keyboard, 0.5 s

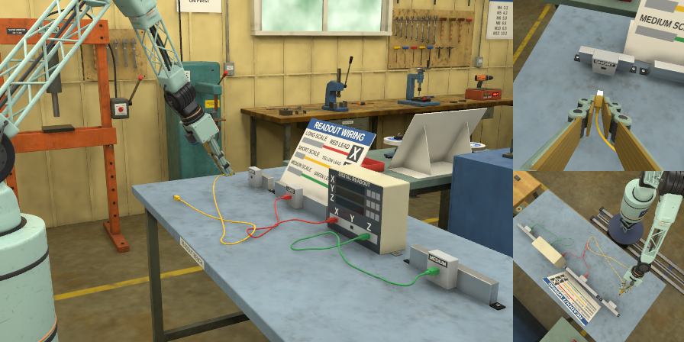R -124 449 1880, 42 86 29, 53 3 -85, 15. Base. Camera 537, 0 24 97, 100 1 0

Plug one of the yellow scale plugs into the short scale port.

> d37 f24 w23 i1 e2 x14
